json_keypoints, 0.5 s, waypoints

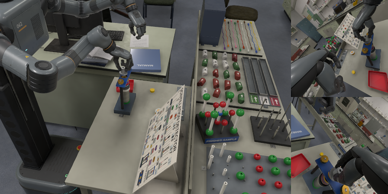R 526 76 249, 0 -1 -100, 92 38 0, 14, tips 17 29 124, 25 59 125, 6 60 124, -14 42 57. L 547 292 312, 0 0 -100, -77 64 -1, 11, tips 17 -27 107, 26 -65 109, 6 -44 75, -13 -40 66. Base. Camera 814 -923 958, -13 74 -66, 98 18 2
{"right": {"points": [525.8, 76.4, 369.1, 510.0, 69.1, 249.1, 541.2, 82.0, 249.0], "thumb": [16.6, 29.1, 123.8], "index": [24.6, 59.2, 125.4], "middle": [5.6, 59.6, 124.5], "ring": [-13.5, 42.3, 56.6]}, "left": {"points": [546.3, 292.6, 431.8, 535.0, 302.2, 311.7, 558.7, 282.3, 311.8], "thumb": [17.0, -27.1, 107.2], "index": [25.6, -65.2, 109.1], "middle": [5.6, -43.9, 74.8], "ring": [-13.1, -40.3, 66.4]}, "base": [0.0, 0.0, 0.000]}

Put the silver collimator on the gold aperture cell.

{"right": {"points": [526.6, 76.0, 364.3, 518.2, 72.0, 244.2, 536.9, 79.8, 244.4], "thumb": [19.1, 44.2, 119.8], "index": [23.6, 50.2, 122.4], "middle": [5.6, 54.6, 122.3], "ring": [-13.3, 41.9, 56.7]}, "left": {"points": [545.6, 292.0, 432.3, 534.1, 301.8, 312.2, 558.3, 281.5, 312.4], "thumb": [16.9, -26.4, 107.0], "index": [25.4, -65.3, 109.1], "middle": [5.6, -44.0, 74.1], "ring": [-13.3, -39.9, 66.1]}}
